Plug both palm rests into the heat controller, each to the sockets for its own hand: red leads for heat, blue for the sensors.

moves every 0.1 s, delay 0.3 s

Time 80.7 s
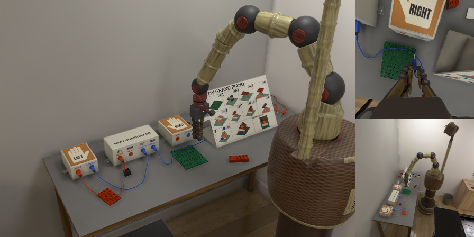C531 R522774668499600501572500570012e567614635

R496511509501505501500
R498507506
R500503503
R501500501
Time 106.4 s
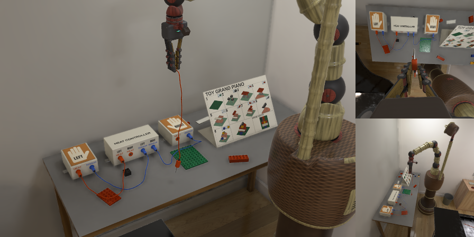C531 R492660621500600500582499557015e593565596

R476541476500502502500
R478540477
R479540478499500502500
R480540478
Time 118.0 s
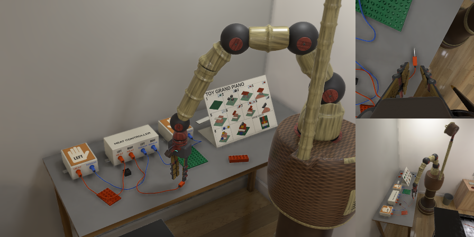C531 R499779598500600500583499444033e550618594

R502498499
hold
hold
R501502500
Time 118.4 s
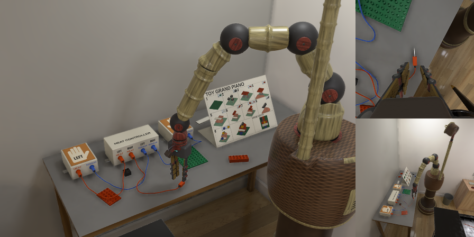C531 R499779598501600500583499444033e550618594

R501508500
R502514499
R502517499
R502517499
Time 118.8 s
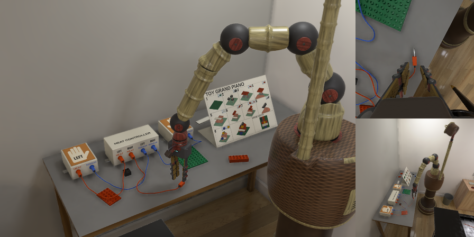C531 R499780598501600500583499444033e550618593

R501514500
R502509500
R501505500500500501467
hold
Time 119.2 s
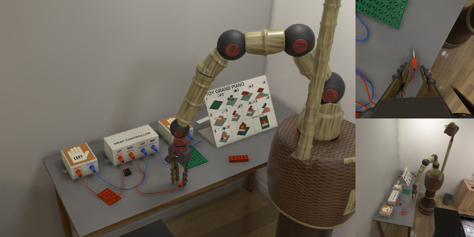C531 R499787598501600500583499444033e547624594

hold
hold
hold
hold
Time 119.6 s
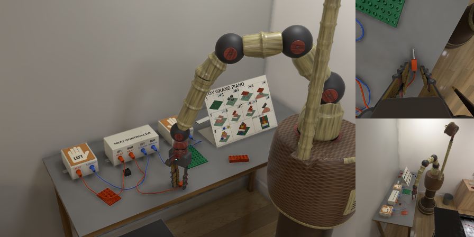C531 R499791598500600500583499444033e546627594

hold
hold
hold
R502494500
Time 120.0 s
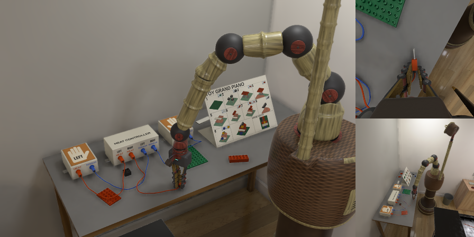C531 R499790598500600500583500444015e546627594

R502489500500499500500
R502480504500497500500
R503472508500495499500
R504463516500490500500
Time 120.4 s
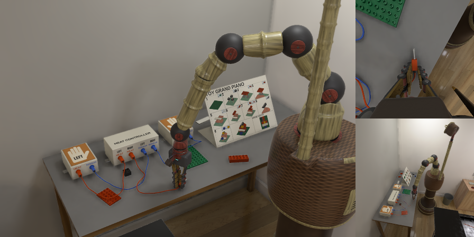C531 R499790598500600500583500444015e547626594

R505458523500486500500
R506458531500482500500
R508462537501479499500
R509472543501477499500
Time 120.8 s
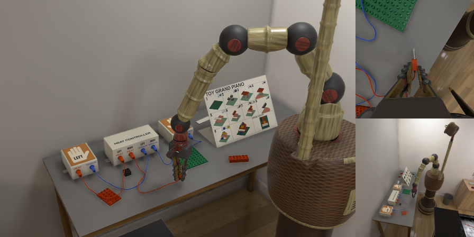C531 R500780602500600500588500452015e551618596

R509482548501476499500
R511491553501476499500
R511497555501476500500
R511504554501475500500
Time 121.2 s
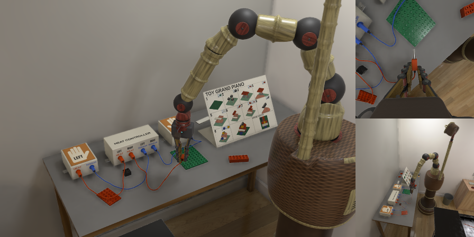C531 R502764617500600500598500479015e558607604

R509511551501475500500
R507521546501476500500
R504528541500478500500
R502530533500482500500
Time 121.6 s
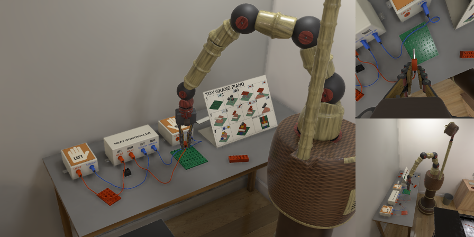C531 R506763639500600499599500515015e561607616

R500527527501486501500
R499521519501491501500
R498514512
R498508506
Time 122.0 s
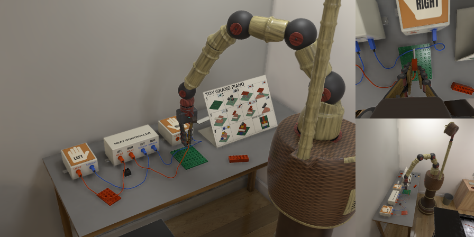C531 R507775657501600498589500545015e559618629

R499504503
hold
R501499501
hold
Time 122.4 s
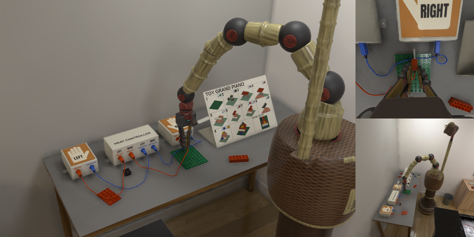C531 R506782663501600499586500552015e557626633

hold
hold
R500498502
R498498504
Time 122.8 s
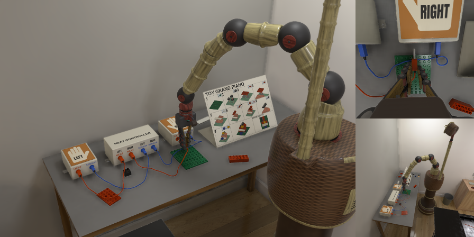C531 R506783663500600499586500552015e557626633

R497497506
R497497507501500500500
R497498508
R497498507
R498498505
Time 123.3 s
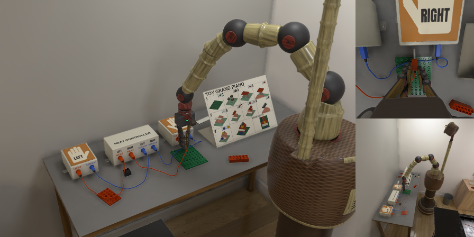C531 R504783665501600499586500552015e556627634

R499498503
R500498502
hold
hold
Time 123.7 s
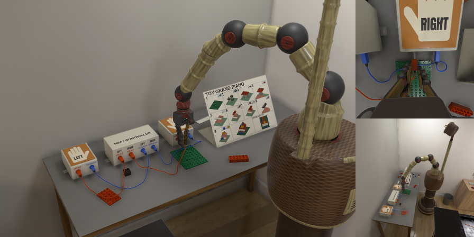C531 R503783668501600500586500552015e556628635

hold
R500497501500500501500
R499497503
R497496506501500501500
R496496509502500501500
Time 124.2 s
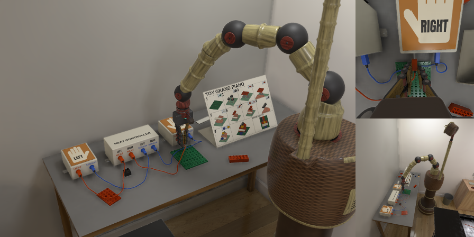C531 R502783669501600500586500552015e556629635

R494495511
R494495512502500502500
R493495513
R493494515503500502500
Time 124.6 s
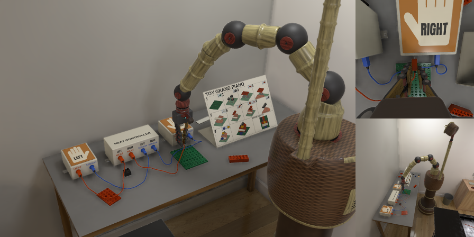C531 R501783670500600500586500552015e556629636

R493494514
R494494512
R494494511
hold
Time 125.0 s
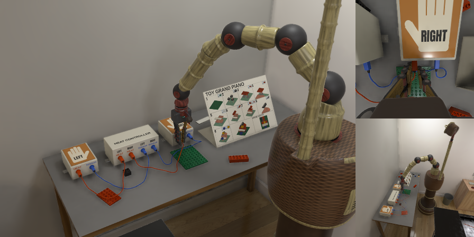C531 R500783673500600500585500552015e555631637

hold
R494494512
hold
hold
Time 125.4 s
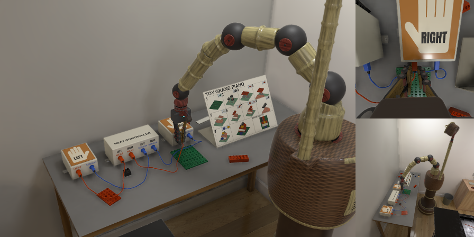C531 R500783673500600500585500552015e555632638

R497496507502500501500
R499498503500500501518
R499498502
R500498502
hold
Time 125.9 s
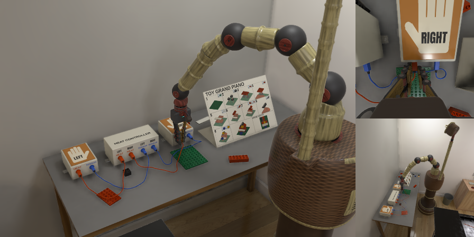C531 R500783673501600500585499552015e555632638

R502498499501500500500
hold
R503496498
R503493498
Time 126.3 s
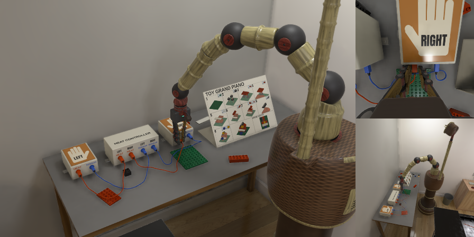C531 R499783674500600499585500552025e555632638

R503488497
R505478494
R508468489
R511457484
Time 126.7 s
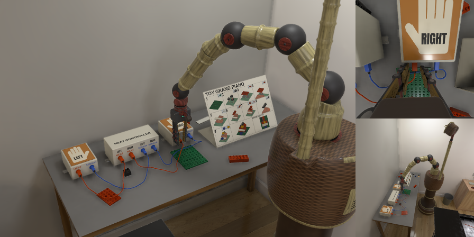C531 R499782673500600500585500552033e556630637

R513452479
R515450476
R516450475
R515449476
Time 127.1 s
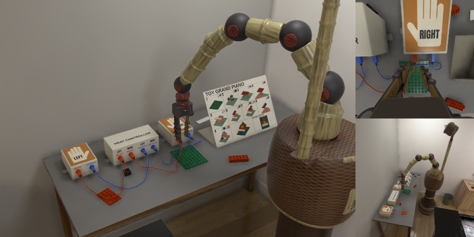C531 R503767668499600500585500552033e561614631

R515450476
R515455478
R513461481
R509472487
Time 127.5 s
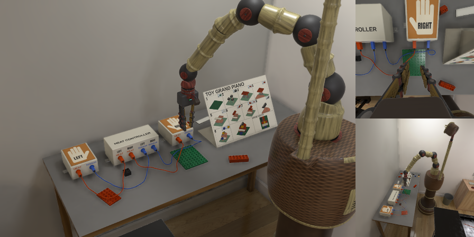C531 R508749659499600501585500552033e569600624

R506482492
R503491496
hold
hold
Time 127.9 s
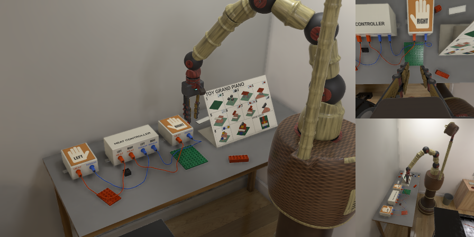C531 R513733651499600501585500552033e577588616

Re502507499
hold
hold
hold
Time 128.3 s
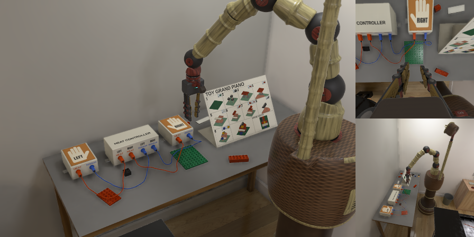C531 R513732650500600500585500552033e578587616

hold
hold
hold
hold
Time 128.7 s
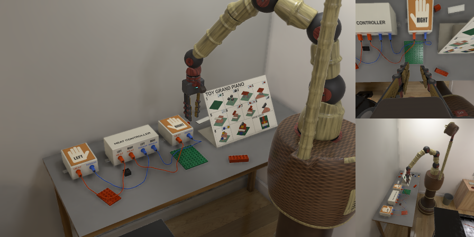C531 R513732650500600500585500552033e579587615

hold
hold
hold
hold
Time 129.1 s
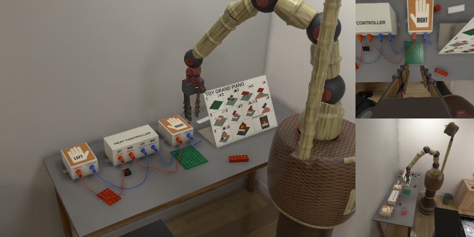C531 R513732650500600500585500552033e579587615

hold
hold
hold
hold
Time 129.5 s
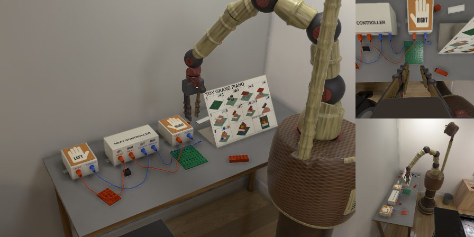C531 R513732650500600500585500552033e579587615

done
